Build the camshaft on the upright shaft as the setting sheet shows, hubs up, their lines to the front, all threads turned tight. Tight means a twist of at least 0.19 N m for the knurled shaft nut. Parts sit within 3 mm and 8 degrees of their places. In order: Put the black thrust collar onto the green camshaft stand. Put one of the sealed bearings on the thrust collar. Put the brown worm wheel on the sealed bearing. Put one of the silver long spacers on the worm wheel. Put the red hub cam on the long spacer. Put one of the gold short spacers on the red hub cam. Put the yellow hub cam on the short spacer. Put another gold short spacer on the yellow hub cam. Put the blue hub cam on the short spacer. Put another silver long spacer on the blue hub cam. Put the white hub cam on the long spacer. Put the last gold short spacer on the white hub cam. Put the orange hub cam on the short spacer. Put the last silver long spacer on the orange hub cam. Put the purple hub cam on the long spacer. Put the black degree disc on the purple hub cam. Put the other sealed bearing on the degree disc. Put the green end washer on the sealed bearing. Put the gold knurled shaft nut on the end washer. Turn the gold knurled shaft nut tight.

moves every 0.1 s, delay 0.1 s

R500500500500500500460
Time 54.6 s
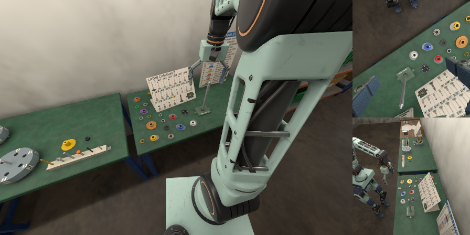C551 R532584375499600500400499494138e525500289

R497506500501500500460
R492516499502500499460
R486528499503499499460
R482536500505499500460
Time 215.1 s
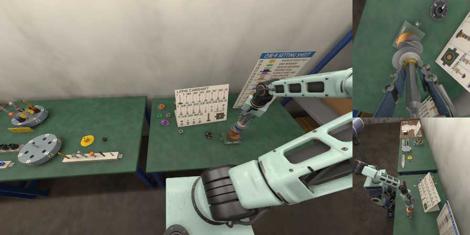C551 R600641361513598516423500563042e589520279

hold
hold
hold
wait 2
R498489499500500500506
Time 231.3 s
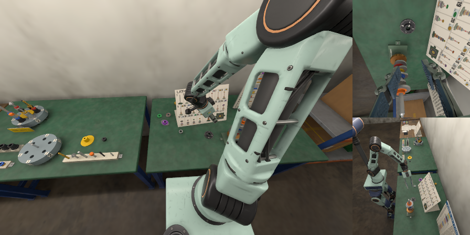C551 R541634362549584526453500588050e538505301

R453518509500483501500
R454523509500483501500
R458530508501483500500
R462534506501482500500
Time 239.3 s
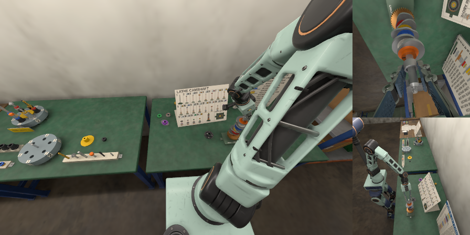C551 R599630360556582515473500596029e550505295

R498509501
R498504501
R498502501500499500521
hold
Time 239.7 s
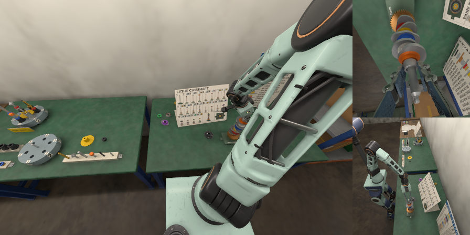C551 R598633360555582516473500596032e552506297

R499500500
hold
hold
hold
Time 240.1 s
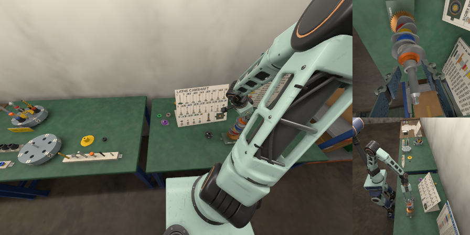C551 R598633360555582516473500596050e552506297

R494491498500500501506
R487481497
R477476498
R468479502
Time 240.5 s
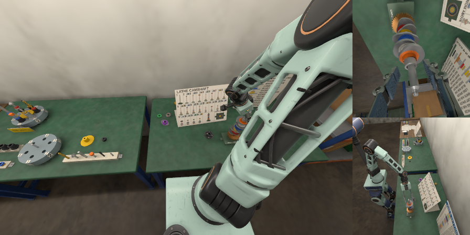C551 R591625359554582516473499596056e547503291

R459490509
R453503515
R450511519499499501500
R451513519
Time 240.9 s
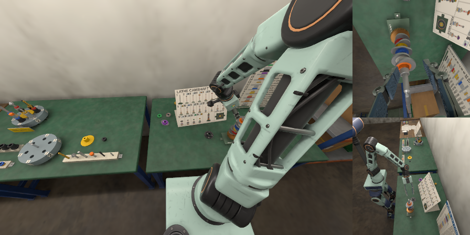C551 R573626365554583516472500596056e543503295

R450514517500498502500
R450514516500497502500
R450514515500497502500
R450515514499498502500
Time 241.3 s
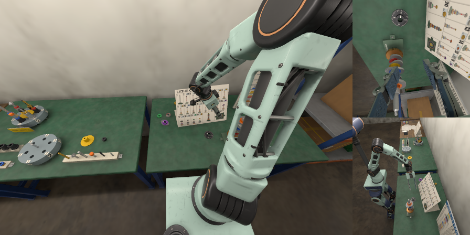C551 R549632372552584517469500595056e539508306

R449516513499498502500
R449516512500497501500
R449516511501497501500
R450517510500497501500
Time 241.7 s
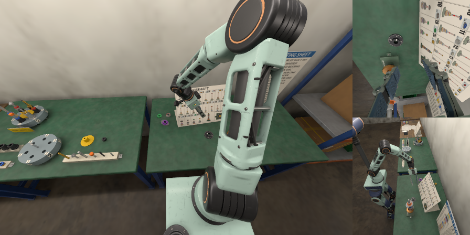C551 R527639377550585518465500594056e532515317

R451520510500497500500
R451522510501497500500
R451523511501497500500
R453523511501497500500
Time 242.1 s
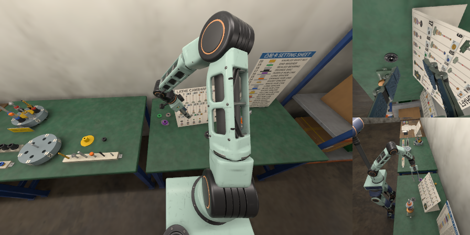C551 R508648381550584520462500593056e521526329

R455524512501497499500e473532522
R455525512501497499500
R455528513501497499500
R456528514
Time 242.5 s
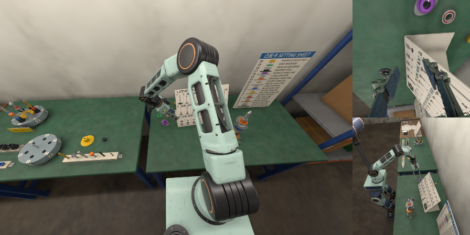C551 R486660387551583523458501591056e508541337

R458529514501498499500
R460530515501497499500
R465528514
R472524512
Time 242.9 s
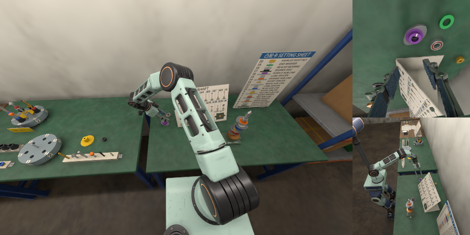C551 R471671392552582524457501590056e494559340

R481519509501498501500
R489514506
R495507504
R499502502
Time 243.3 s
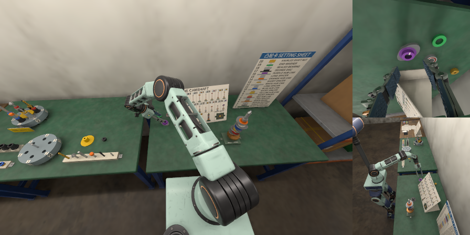C551 R465678395551582525455501589056e489568341

hold
R501499500501500500500
hold
hold
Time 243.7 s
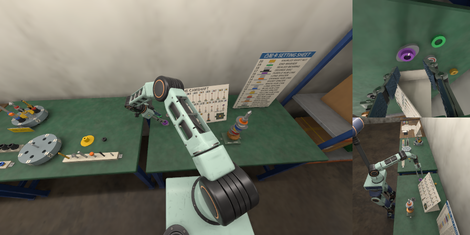C551 R465678395551582526455500589056e489567341

R504506500
R508512500
R512520501
R512524503
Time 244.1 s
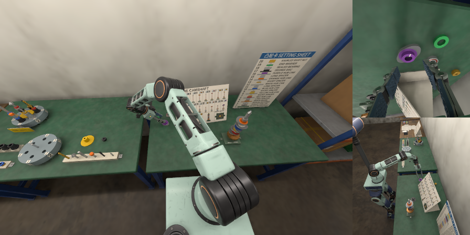C551 R468682395551582526455500589056e490569342

R511522503
R507516503
R505509501
R503505500
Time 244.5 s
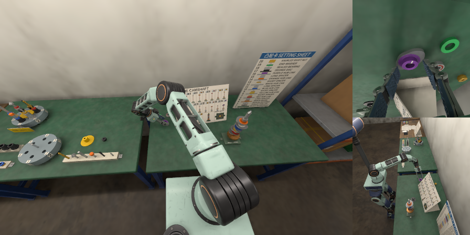C551 R472690396551582526455500589056e491574343

hold
R500501500
R500500501500500500460
R500500500500500500460
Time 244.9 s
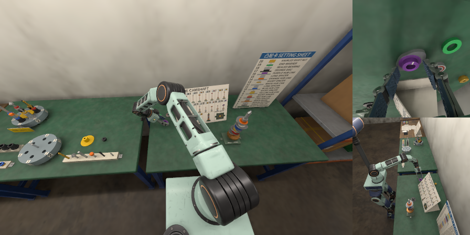C551 R472690396551582526455500589056e491574343

R500501500500500500460
R500500500500500500460
R500500500500500500464
hold
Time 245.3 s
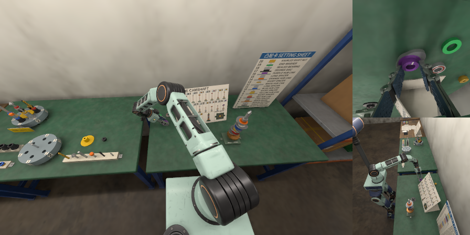C551 R472690396551582526455500589035e491574343

hold
hold
R500492500
R500482500
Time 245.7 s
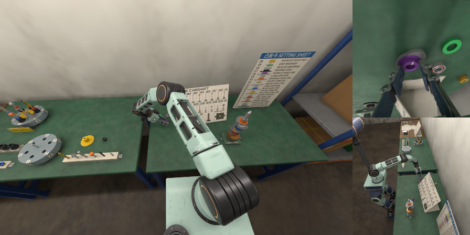C551 R472689396551582526455500589035e492574343

R500470500500498500500
R501461499500496500500
R504452498500493500500
R507448496499490500500
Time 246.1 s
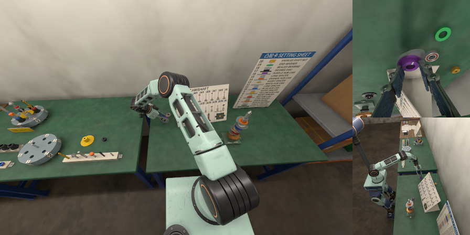C551 R473671395548582531447499585035e496559341

R514448493499488499500
R521451490500487499500
R530458488500486500500
R539466487499486499500
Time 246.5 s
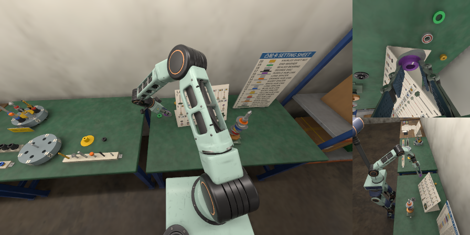C551 R484651391541582540431499572035e509535334

R545474488499485499500
R548479489499484499500
R551482491500483499500
R552483493500483499500
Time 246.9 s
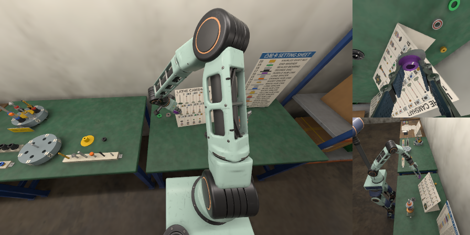C551 R502643387531582548417499555035e525518320

R551484495499483499500
R551483496499482499500
R550481497499482500500
R550478497500482500500
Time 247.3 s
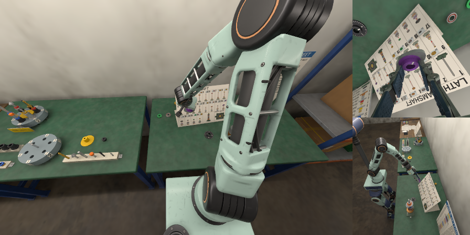C551 R527635386515582555404499527035e537506303

R549477498500482499500
R548476498500482499500
R546474497500482499500
R547472495500482500500
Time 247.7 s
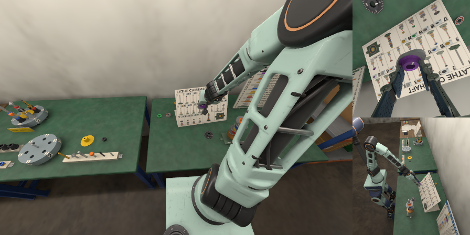C551 R548624385500582557400500499035e542501288

R546470494500483500500
R545469493500483500500
R542469491500483499500
R543469488500484500500
